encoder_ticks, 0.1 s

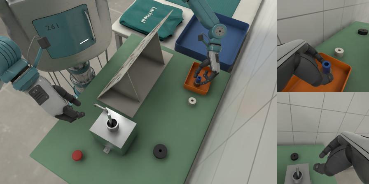R joints 57 23 -32 118 44 -99 65, 491 -74 328, 2 47 -88, 100 -3 0, 10, tips 16 29 125, 15 65 125, 6 44 74. L joints 24 67 -43 61 143 -46 -40, 444 457 41, 0 -64 -76, -100 0 0, 17, tips 15 -24 124, 16 -69 125, 6 -44 73. Torso joints 399. Base. Camera 798 -51 840, -46 24 -85, 48 88 -1
2699,2306,1685,3387,2547,921,2792,10,16,29,125,15,65,125,6,44,74,2319,2807,1559,2745,3676,1530,1590,17,15,-24,124,16,-69,125,6,-44,73,399,0,0,2048

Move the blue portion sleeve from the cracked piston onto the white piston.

2699,2306,1685,3387,2547,921,2792,10,16,29,125,16,65,125,6,43,74,2319,2819,1560,2760,3674,1532,1603,13,15,-27,124,15,-65,125,6,-44,74,399,0,0,2048
